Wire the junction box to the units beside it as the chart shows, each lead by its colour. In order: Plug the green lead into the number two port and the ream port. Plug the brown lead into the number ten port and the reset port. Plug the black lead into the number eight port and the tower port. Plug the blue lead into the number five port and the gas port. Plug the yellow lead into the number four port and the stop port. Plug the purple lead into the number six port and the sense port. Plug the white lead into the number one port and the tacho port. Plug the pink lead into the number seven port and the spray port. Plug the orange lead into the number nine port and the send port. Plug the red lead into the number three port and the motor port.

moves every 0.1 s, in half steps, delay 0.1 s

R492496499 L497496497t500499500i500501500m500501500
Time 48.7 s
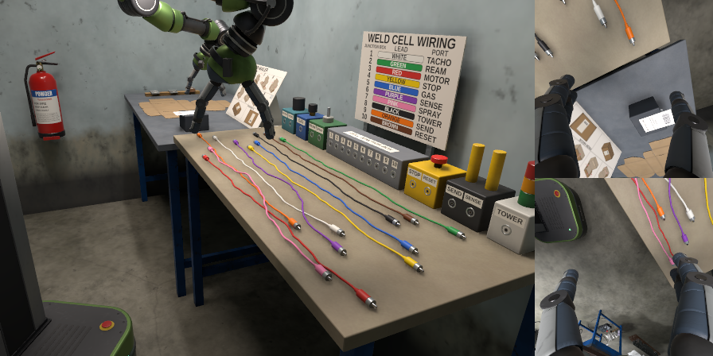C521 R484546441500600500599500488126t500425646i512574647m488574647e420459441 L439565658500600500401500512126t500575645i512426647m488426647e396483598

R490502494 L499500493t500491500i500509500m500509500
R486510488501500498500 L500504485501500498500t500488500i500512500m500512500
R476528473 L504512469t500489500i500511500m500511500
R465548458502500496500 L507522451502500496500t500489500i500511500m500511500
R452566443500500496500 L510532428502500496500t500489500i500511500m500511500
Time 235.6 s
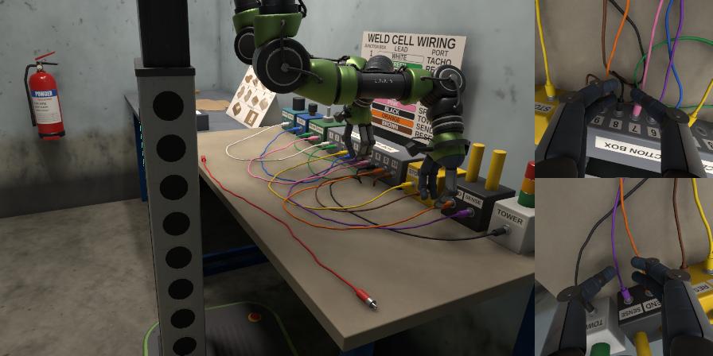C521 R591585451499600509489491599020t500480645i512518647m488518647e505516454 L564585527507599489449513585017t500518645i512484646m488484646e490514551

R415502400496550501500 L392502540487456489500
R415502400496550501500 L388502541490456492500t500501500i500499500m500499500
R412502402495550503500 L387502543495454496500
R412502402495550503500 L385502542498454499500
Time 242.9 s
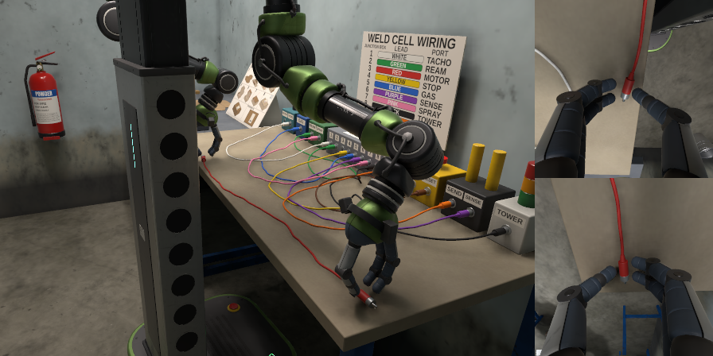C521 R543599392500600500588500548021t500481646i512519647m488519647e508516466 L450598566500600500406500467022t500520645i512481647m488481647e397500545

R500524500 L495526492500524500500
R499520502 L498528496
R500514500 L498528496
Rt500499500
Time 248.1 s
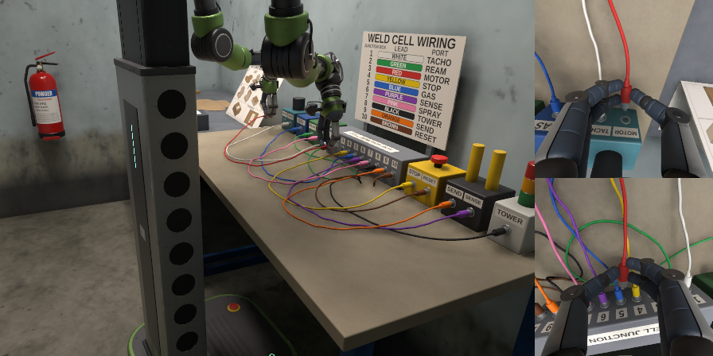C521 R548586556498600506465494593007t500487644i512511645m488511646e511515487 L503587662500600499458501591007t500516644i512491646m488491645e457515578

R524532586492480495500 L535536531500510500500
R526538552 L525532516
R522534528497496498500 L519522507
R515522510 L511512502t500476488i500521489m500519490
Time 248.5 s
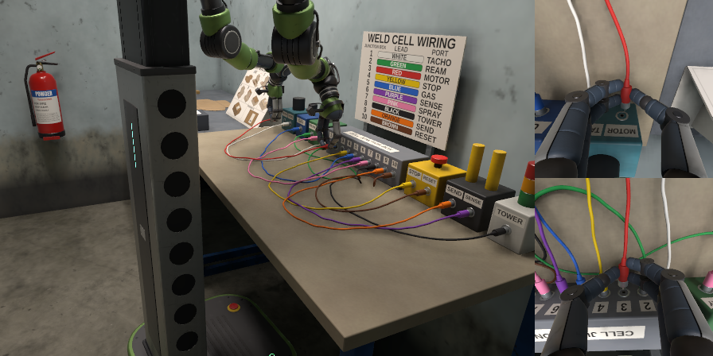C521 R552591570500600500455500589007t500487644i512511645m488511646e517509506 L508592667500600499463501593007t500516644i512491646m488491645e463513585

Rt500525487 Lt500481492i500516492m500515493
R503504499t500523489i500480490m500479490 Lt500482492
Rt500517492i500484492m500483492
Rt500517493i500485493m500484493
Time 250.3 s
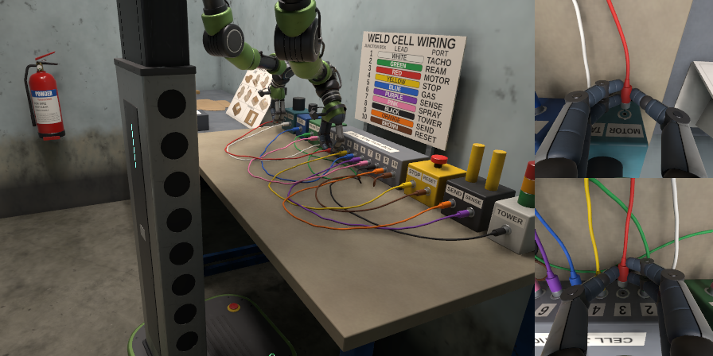C521 R554594570500600500451500587007t500486644i512511646m488510646e518507509 L511594667500600499463501593008t500516644i512491646m488491645e465512587

R512500500 L507498500
R509498501 L507498500
R509498501 L507498500
R506498501501500498500 L507498500
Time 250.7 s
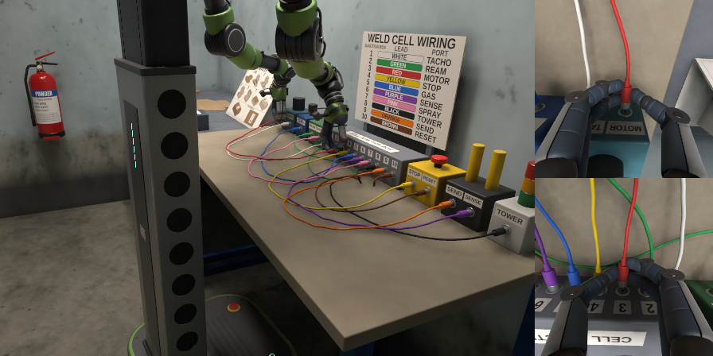C521 R556594571500600499447500585007t500486644i512511646m488510646e519507510 L512594668500600499463501593008t500516644i512491646m488491645e466512588

R506498501 L507498500
R507498500t500519491i500484492m500483491 L506498501
R510498499t500522489i500482491m500480490 L506496501
R512498500t500524487i500479489m500478488 L509496501t500480491i500517491
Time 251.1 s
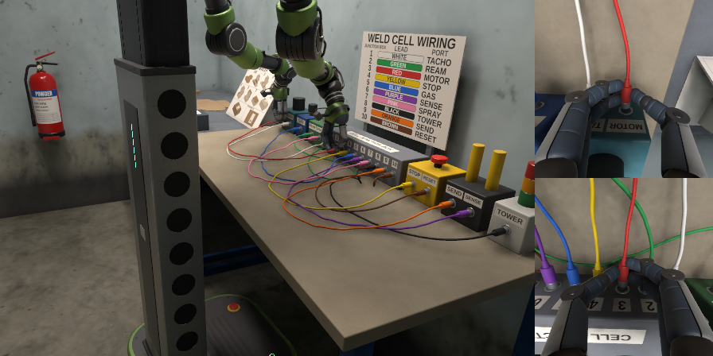C521 R557594571500600500447501585007t500486644i512511645m488510646e519506511 L513594668500600499463501593008t500516644i512490646m488491645e467511589

R512498500t500525486 L511496502t500477489i500520490m500517491
R513498501m500477488 L512496503t500475487i500522488m500520489
R513498501i500478489 L514496504t500473486i500523488m500521489
R515496502 L516494505
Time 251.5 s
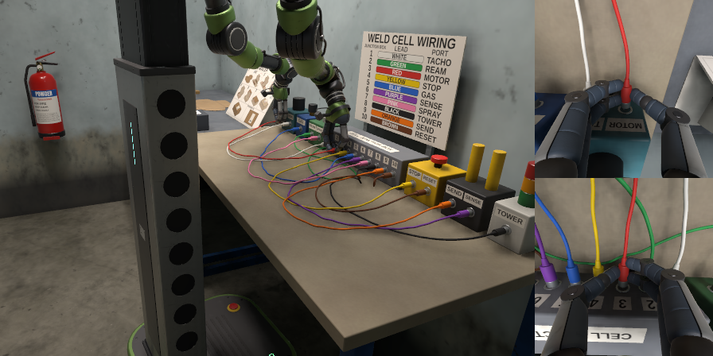C521 R558594571500600499447500585006t500487644i512511645m488511646e520506512 L513594669499600499463501593008t500516644i512491646m488491645e468511590

R518496505 L517494506
R520496506 L522494507
R522496507 L524494508
R522498507 L527494510
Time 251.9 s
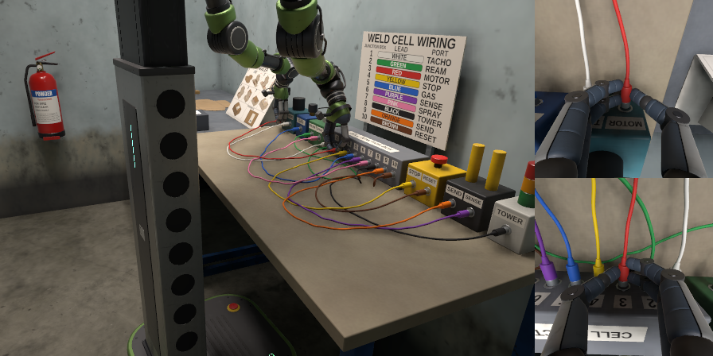C521 R558594572500600499447500585006t500487644i512511645m488511646e521505512 L514594669499600499463501593008t500516644i512491646m488491645e469510591

R520498506
R514498504t500526485i500479490m500478489 L514496504502500497500
R507498500 L507496500i500521489
R501500498 L499496497
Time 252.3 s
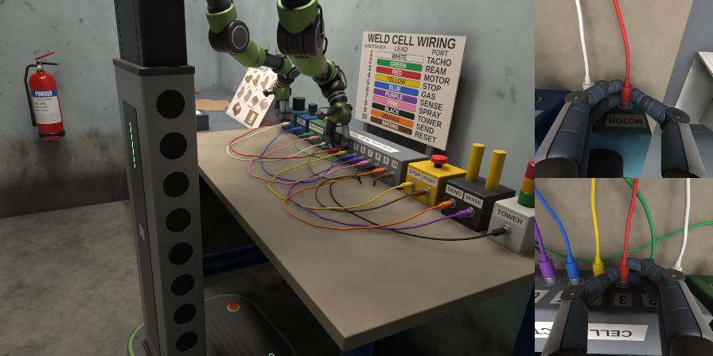C521 R559594572500600499447501585006t500487644i512511646m488511646e521505513 L515594669499600499463501593008t500516644i512491646m488492645e470510592

R497500498 L494498494
R499500497 L498498496
R503498499 L502496497
L504496498
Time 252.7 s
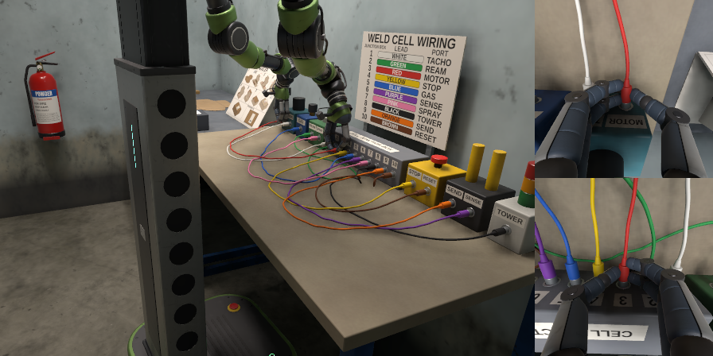C521 R559594572500600500447500585006t500488643i512511646m488511646e521506512 L515594669500600499463501593007t500516644i512491646m488492645e469510590

hold
hold
Rt500520490i500484493m500483492 Lt500479490i500516492m500515493
Rt500507497i500494498m500494498 Lt500493497i500506498m500505498
Rt500499500i500501500m500501500 Lt500501500i500499500m500499500
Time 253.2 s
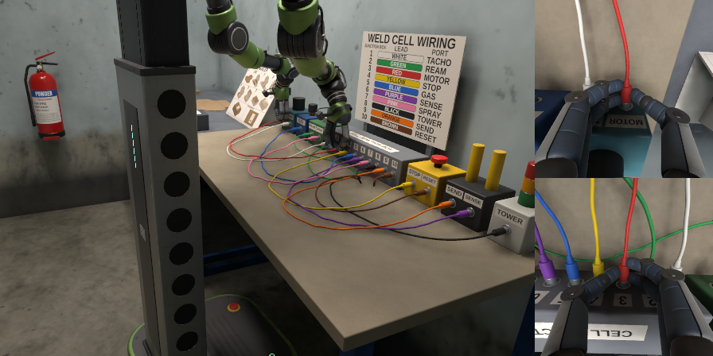C521 R559594572500600500447501585008t500487644i512512646m488512646e521506512 L515594669500600499463501593009t500517644i512490646m488491646e469510590

Rt500498500i500502500m500502500 Lt500502500i500498500m500498500
R503500499 Lt500502500i500497500m500497500
hold
R501498498 Lm500499500
R498488496 L496494495
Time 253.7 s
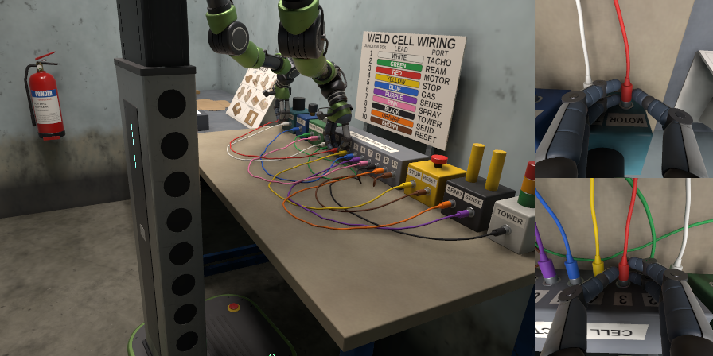C521 R559594572500600500447500585012t500485644i512515646m488513646e521505512 L515594669500600499463501593015t500520644i512487646m488488646e469510590

R492476490m500501500 L494490494
R488454478500502500500 L492478495
R487440457500504500500t500499500i500502500m500504500 L488468493i500498500m500498500
R493446425500508500500t500498501i500503500m500504500 L484454488500498500500i500495500m500495500
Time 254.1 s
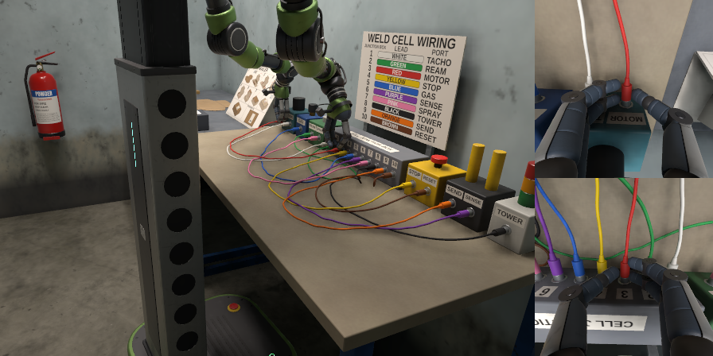C521 R558590571501600500448501585012t500485644i512514646m488514646e519507509 L515592669500600499463501593015t500520644i512487646m488488646e468511590

R503464393500512500500t500496501i500505500m500505500 L478448479500496500500t500501501i500494500m500493501
R509480373500516500500t500496501 L468456464500492500500m500494501
R512488364500518500500t500496501i500504500m500503500 L460466451500488500500t500502501i500496500m500495500
R512490361499518502500t500497501i500502501 L452478441500484500500m500497501
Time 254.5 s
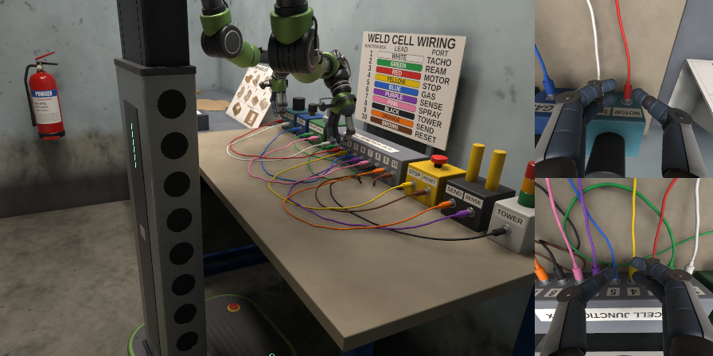C521 R559584555501600500453500588021t500481645i512519646m488519646e515513495 L511585665501600500460501592022t500521645i512481646m488482646e464513585

R510490360499518502500t500497501i500503501m500502501 L447484438500482500500t500503500i500497500m500497500
R510492360500516500500 L444488434499480502500
R510492360500516500500t500497500i500502500m500502500 L444490434499480502500t500503500i500498500m500497500
R512492361498516499500t500498500 L444490434499480502500m500498500
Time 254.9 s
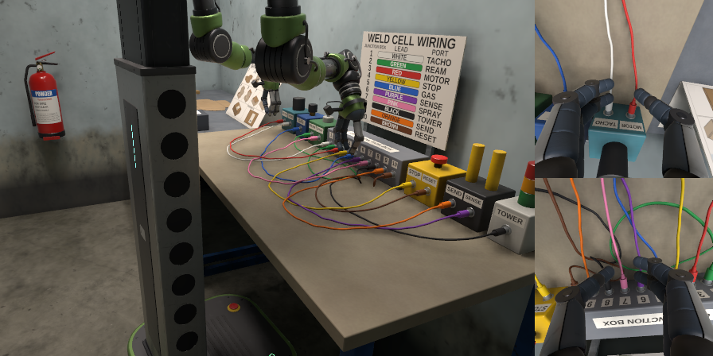C521 R561582532500600501462500593026t500478646i512521647m488521647e509516478 L503582656501600500451501587028t500523645i512478646m488478646e456515576

R511492363498518499500t500498500i500502500m500502500 L444490434500480500500t500502500i500498500m500498500
R511492363498518499500m500502500 L444490434500480500500m500498500
R509492362498518499500t500498500i500502500m500503500 L443490436500480500500t500502500i500497500m500498500
R509492362498518499500m500502500 L443490436500482500500m500498500
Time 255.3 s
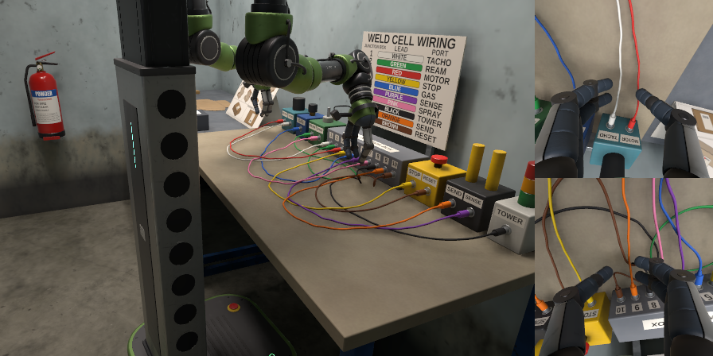C521 R563581510500600501471499596030t500476646i512523647m488523647e500516466 L494581645501600500442501581032t500525645i512476646m488476647e449516567

R510492364498516499500t500498500i500502500m500502500 L443490436499482502500t500502500i500498500m500498500
R511492363498516499500t500498500 L444490434499482502500
R511490363498518499500t500498500i500502500m500502500 L445490437499482502500t500502500i500498500m500498500
R509490362498518499500i500502500 L449492442500482500500
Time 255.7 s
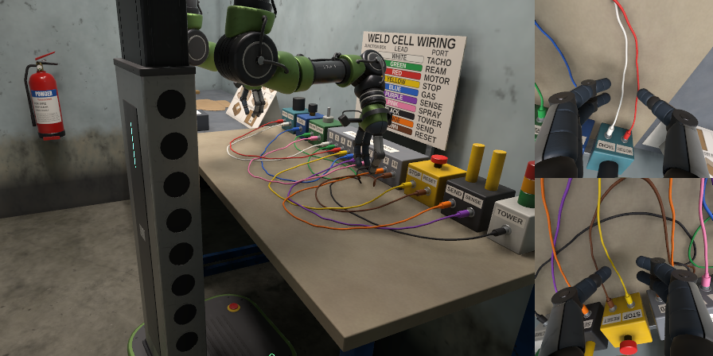C521 R565580488500600501480499598035t500473646i512525647m488525647e489515461 L485579635500600500434500575036t500528645i512474646m488474647e441516558

R510492364498518499500t500498500i500502500m500502500 L456492449500484500500
R509492373498516499500 L463494458500488500500m500499500
R509494385498514499500 L471494468500490500500
R506494412497510498500 L479496477
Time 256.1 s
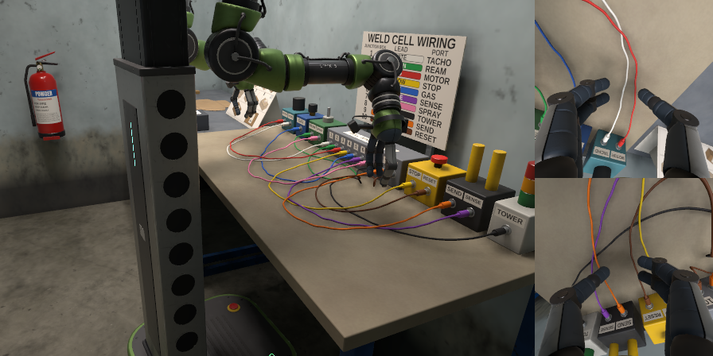C521 R566578467500600501490499600039t500471646i512527647m488527647e481513465 L478578627501600500428500569039t500529645i512473646m488472647e434515551

R506496438 L485498483499494502500
R503498464498504499500
hold
L498500499500500500500
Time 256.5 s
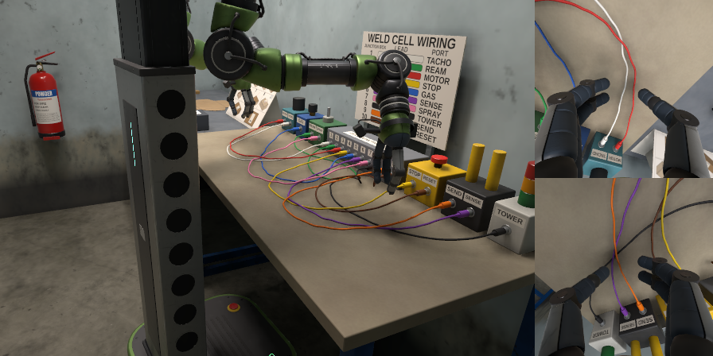C521 R567578457500600501494499600039t500471646i512527647m488527647e480513470 L476578624500600500425500567039t500529645i512472646m488472647e432514548

L498500499
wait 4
R501500503
L499500502
hold
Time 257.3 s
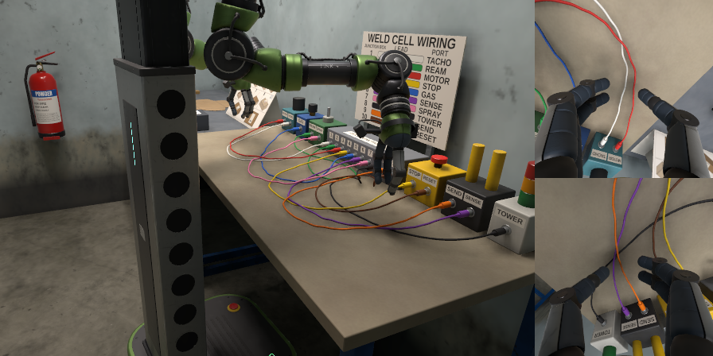C521 R567578456500600500494500600039t500471646i512527647m488527647e481513470 L476578624500600500425500567039t500529645i512472646m488472647e432514548

hold
L498500499
hold
hold
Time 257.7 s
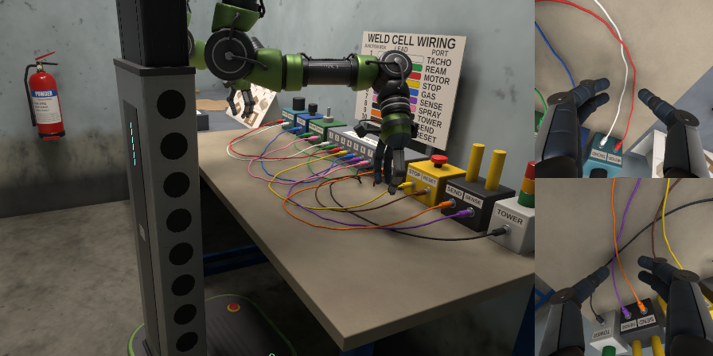C521 R568578457500600500494500600039t500471646i512527647m488527647e481513470 L476578625500600500425500567039t500529645i512472646m488472647e432514548

hold
hold
hold
hold
